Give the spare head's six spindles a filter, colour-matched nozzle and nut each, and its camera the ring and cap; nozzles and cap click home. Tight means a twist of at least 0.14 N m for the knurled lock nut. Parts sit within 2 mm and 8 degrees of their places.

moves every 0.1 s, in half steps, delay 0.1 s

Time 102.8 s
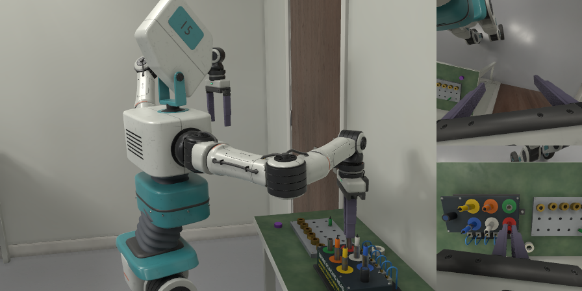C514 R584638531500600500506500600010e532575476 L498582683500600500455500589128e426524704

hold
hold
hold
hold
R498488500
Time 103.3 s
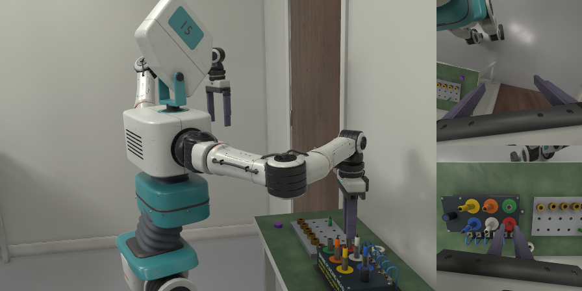C514 R584638531500600500506500600022e532575476 L498582683500600500455500589128e426524704

R498472500
R500462500
R502460504
R502468522
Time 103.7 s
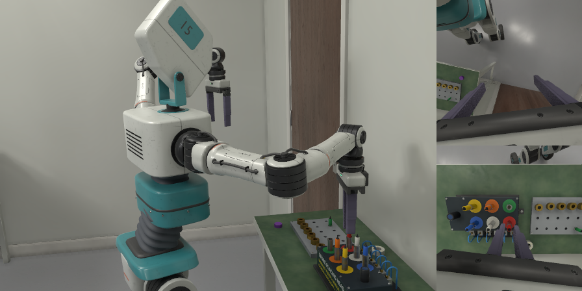C514 R584633531500600500506500600022e532574476 L498582683500600500455500589128e426524704

R502480544
R506500570
R507520592
R505532602
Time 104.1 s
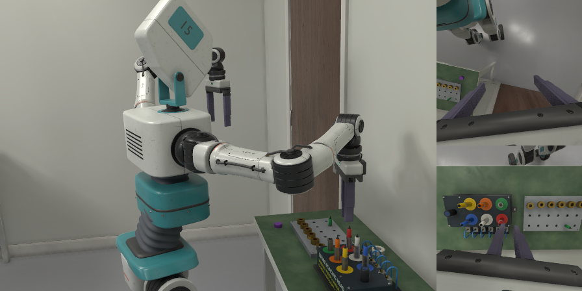C514 R585629540500600500506500600022e538574482 L498582683500600500455500589128e426524704

R505534604
R507532604
R507532602e546504576
R505532602
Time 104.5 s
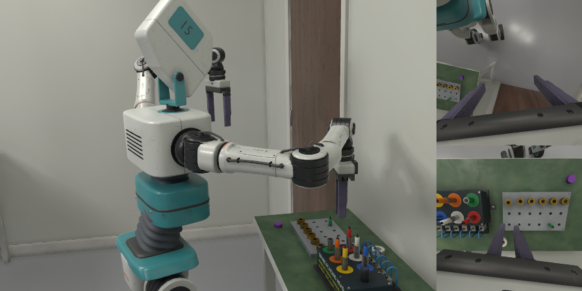C514 R586636562500600500506500600022e550576497 L498582683500600500455500589128e426524704

R507530602
R507532602
R505532598
R504530582
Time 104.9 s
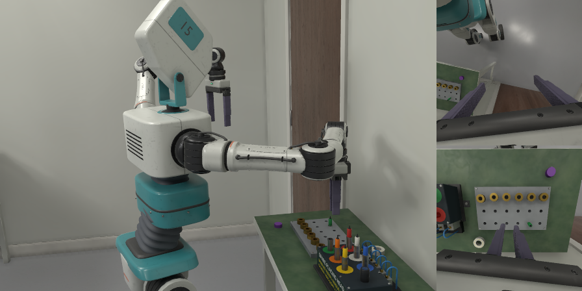C514 R588643584500600500506500600022e558578516 L498582683500600500455500589128e426524704

R506526564
R504522538
R502518520
R500510508
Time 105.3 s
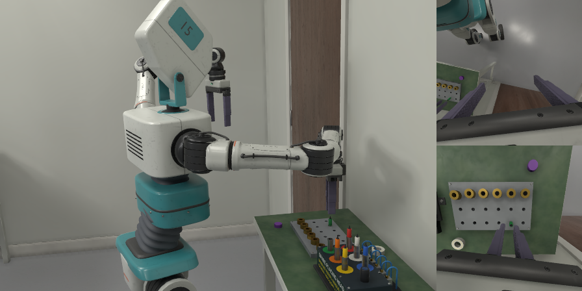C514 R589649599500600499506501600022e561581529 L498582683500600500455500589128e426524704

R500504502
hold
hold
hold
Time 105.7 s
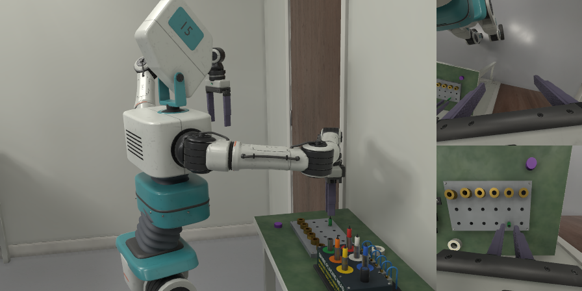C514 R589650600500600500506500600022e561582530 L498582683500600500455500589128e426525704

hold
R500506500
R500516500
R500528500
R500532500
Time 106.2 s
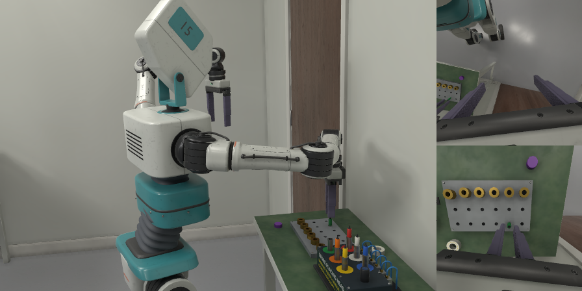C514 R589652600500600500506500600022e561582530 L498582683500600500455500589128e426525704

R500534500
R500530500
R500522500
R500512500
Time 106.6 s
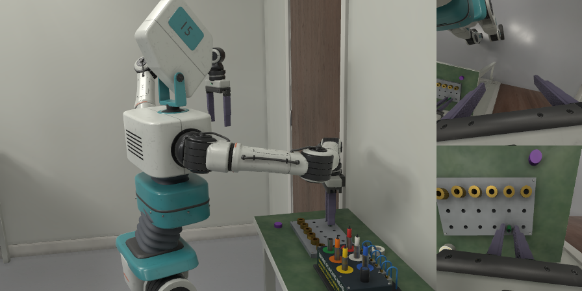C514 R589659600500600500506500600022e561585530 L498582683500600500455500589128e426525704

R500504500
hold
R500500500500500500478
hold
hold
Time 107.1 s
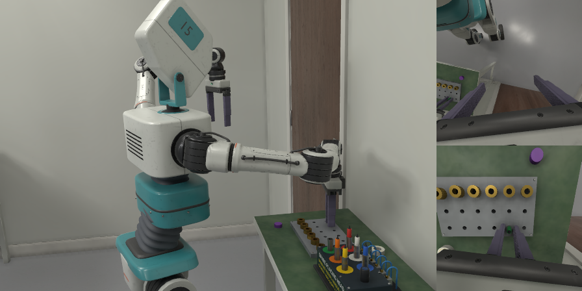C514 R589660600500600500506500600022e560586530 L498582683500600500455500589128e426525704

hold
hold
hold
R500484500
R498470496
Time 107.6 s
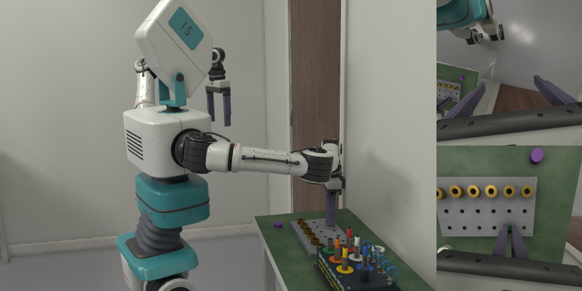C514 R589660600500600500506500600010e560586530 L498582683500600500455500589128e426525704

R494460476
R488456450
R482458424
R477464406
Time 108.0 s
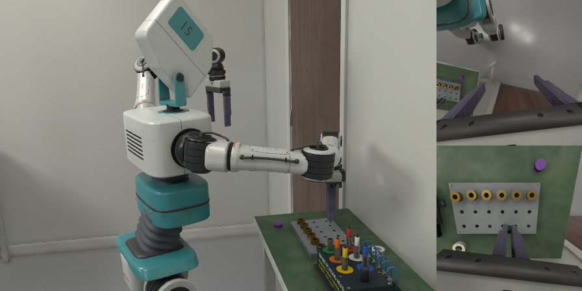C514 R587651592501600500506500600010e560583524 L498582683500600500455500589128e426525704

R473468400
R473470398
R475470398
R475468398
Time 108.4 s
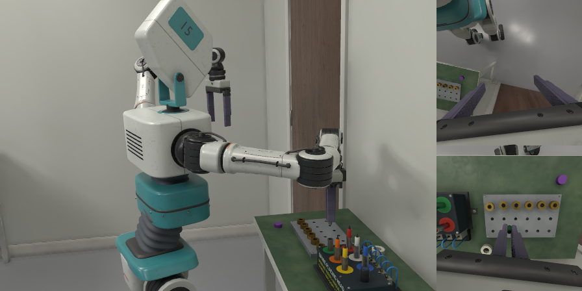C514 R581644571501600501506499600010e554579503 L498582683500600500455500589128e426525704

R475470398
R473470398
R475470400
R475472404
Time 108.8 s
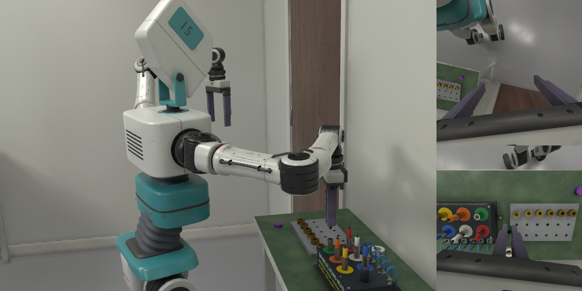C514 R575637548500600501506499600010e541576484 L498582683500600500455500589128e426525704

R478478416
R482486432
R490498456
R494506476
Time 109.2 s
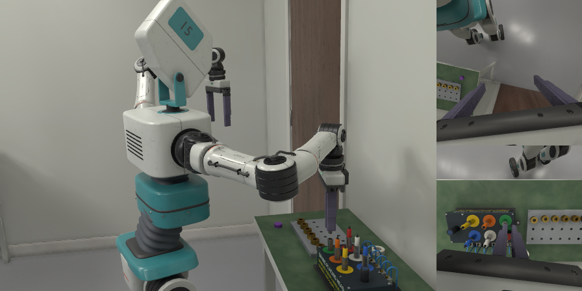C514 R571633531500600500506500600010e527575472 L498582683500600500455500589128e426525704

R498506490
hold
hold
R500502500
R500506500
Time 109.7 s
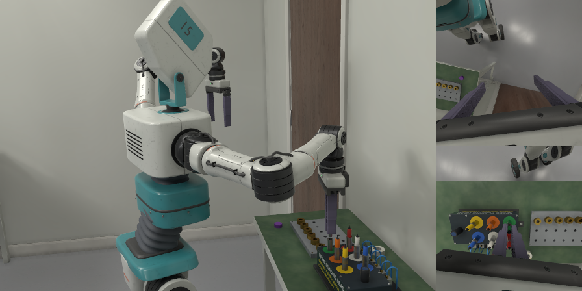C514 R570634529500600500506500600010e524574471 L498582683500600500455500589128e426525704

R500510500
R500510500
R500512500
R500512500
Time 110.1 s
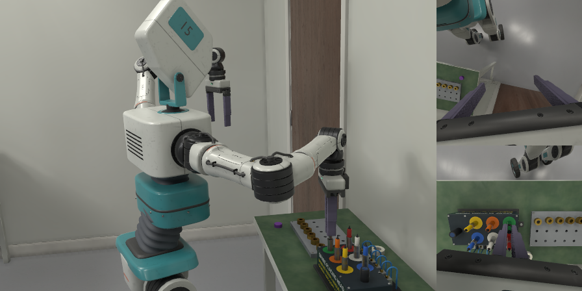C514 R571636530500600500506500600010e524575471 L498582683500600500455500589128e426525704

R500512500
R500514500
R500518500
R500520500
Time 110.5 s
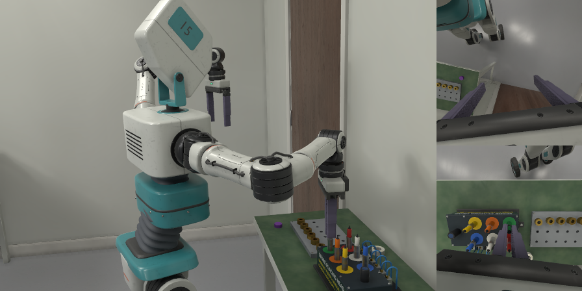C514 R571637530500600500506500600010e524575471 L498582683500600500455500589128e426524704

R500524500
R500526500
R500526500
R500532500
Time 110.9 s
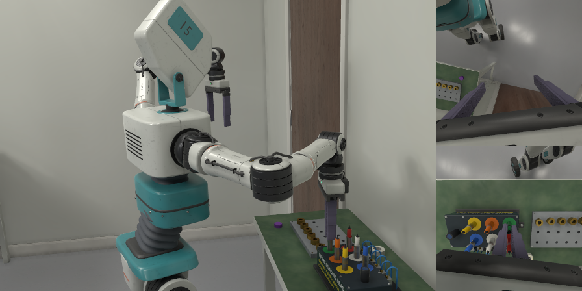C514 R571638530500600500506500600010e524575471 L497582683500600500455500589128e426524704

R500534500
hold
hold
hold
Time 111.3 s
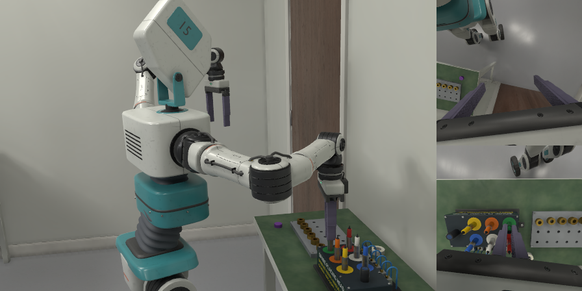C514 R571639530501600500506500600010e524575471 L497582683500600500455500589128e426525704

R500514500
R500498500
R500494500
hold
hold
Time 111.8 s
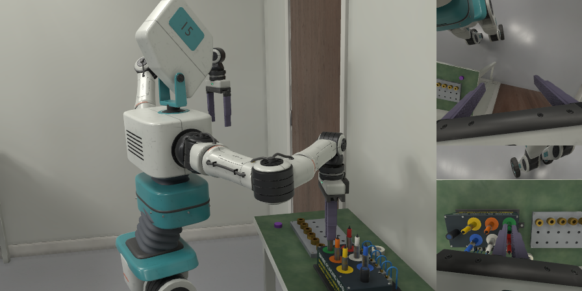C514 R571639530500600500506500600010e524575471 L498582683500600500455500589128e426525704

hold
R500500500
hold
hold
hold
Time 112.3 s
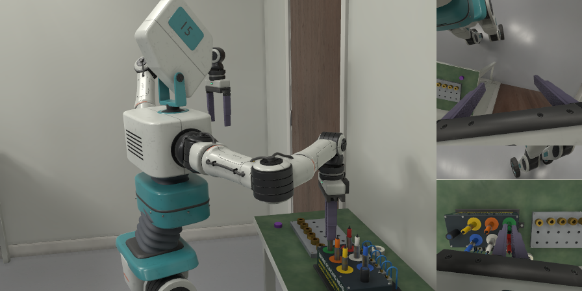C514 R571639530500600500506500600010e524575471 L498582683500600500455500589128e426524704

R500500500500500500512
hold
hold
hold
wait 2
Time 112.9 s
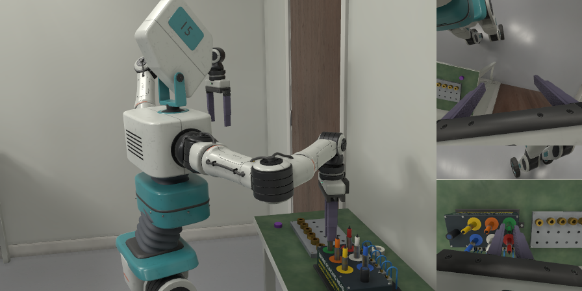C514 R571639529500600500506500600022e524575471 L498582683500600500455500589128e426525704

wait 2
R498486500
R498472500
R500462500
R502458502500502500515
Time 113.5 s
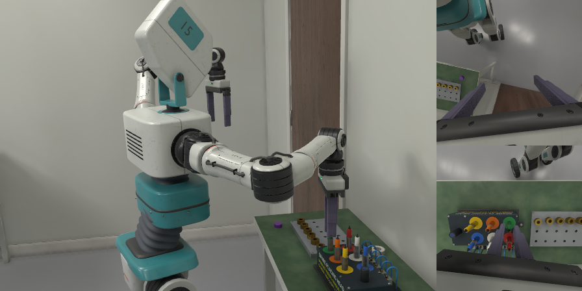C514 R570635530500600500506500600022e524575471 L498582683500600500455500589128e426525704

R500462518500514500500
R500476536500528500500
R500506556500534500500
R500538568500534500500
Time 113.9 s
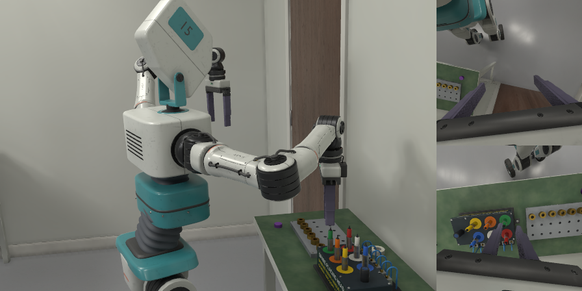C514 R571628535500600500520500598037e528574473 L498582683500600500455500589128e426525704

R500560568500534500500
R500570562500534500500
R498572554500534500500
R500566548502536500500
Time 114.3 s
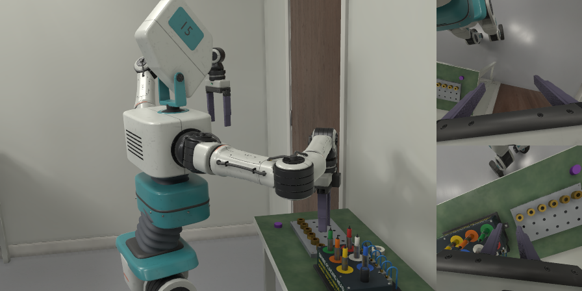C514 R570641549500600499544501590037e537577481 L498582683500600500455500589128e426525704

R500556538502536500500
R500546528502534500500
R500532516500534498500
R500518508500532498500
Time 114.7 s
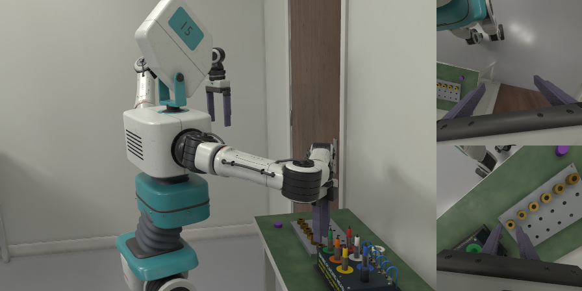C514 R570653556500600500566500575037e542582487 L498582683500600500455500589128e426524704

R500508504500520500500
hold
hold
hold
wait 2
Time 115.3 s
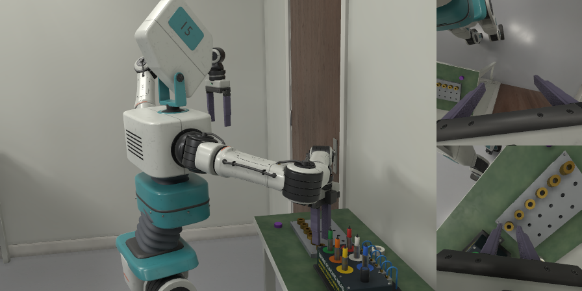C514 R570654557500600500575500566037e543583488 L498582683500600500455500589128e426525704

R500500498
hold
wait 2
R498510500
R498518500e500496498
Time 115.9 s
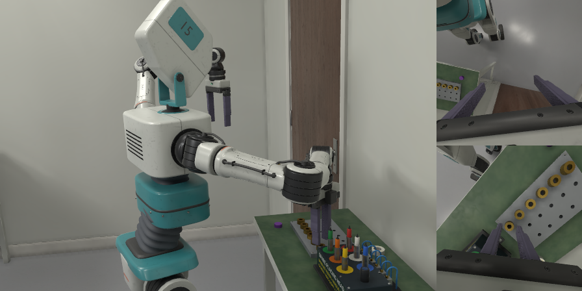C514 R570654557500600500575500566037e543583487 L498582683500600500455500589128e426525704

R500522500
R502522500
R500518500
R500512498
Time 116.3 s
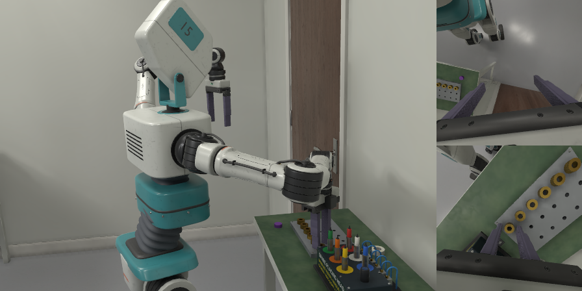C514 R570659557500600500575500566037e543583488 L498582683500600500455500589128e426525704

hold
hold
R500500500502500500482
hold
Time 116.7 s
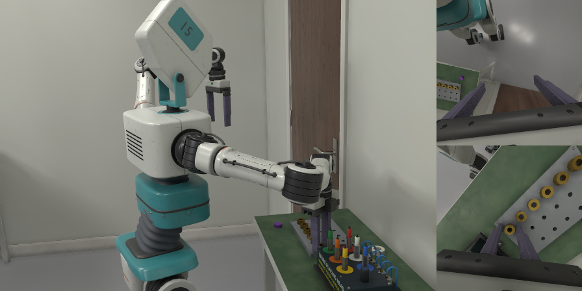C514 R570660557500600500575500566037e543583488 L498582683500600500455500589128e426525704

R500500502500500500500
hold
hold
hold
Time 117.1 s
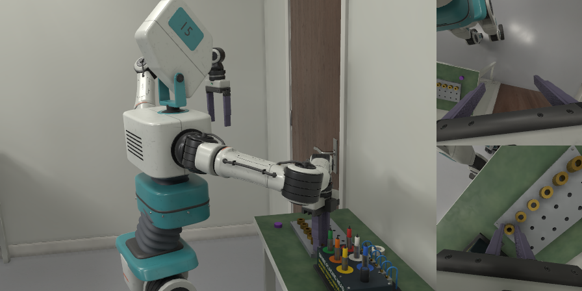C514 R570660557500600500575500566026e543583488 L498582683500600500455500589128e426525704

R500484498500500500504
R500466496500498500500
R504450486500486500500
R508438474500472500500
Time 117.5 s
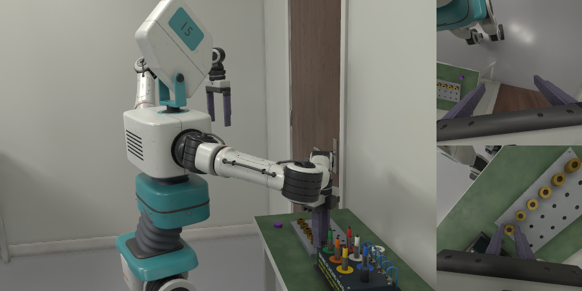C514 R570657557500600500575500567026e543582487 L498582683500600500455500589128e426525704

R514428456500468500500
R516424442500466500500
R518424434498466500500
R520426434498466500500
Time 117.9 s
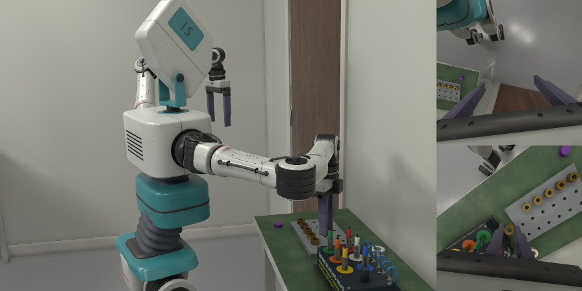C514 R573642548500600501558499582026e537578481 L498582683500600500455500589128e426525704

R520438434498466500500
R520454432500468500500
R524474420500468500500
R529488410498466500500
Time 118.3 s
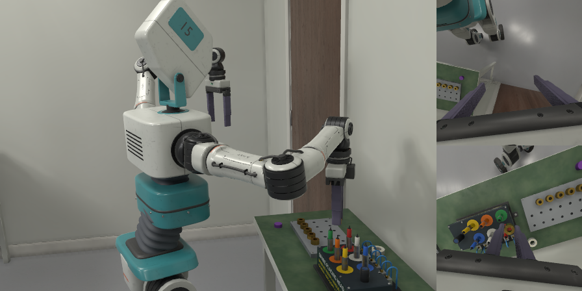C514 R577628533500600501535499593026e531575475 L498582683500600500455500589128e426525704

R529494406498466500500
R529496408498466500500
R524500422498466500500
R518504438498466498500
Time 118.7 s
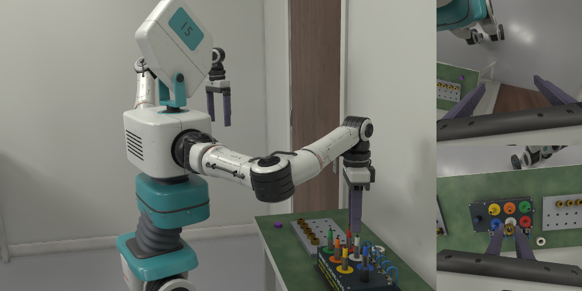C514 R583626513500600501511499599026e523574470 L498582683500600500455500589128e426525704

R512508462498466498500
R506510480500468500500
R502508492500480500500
hold
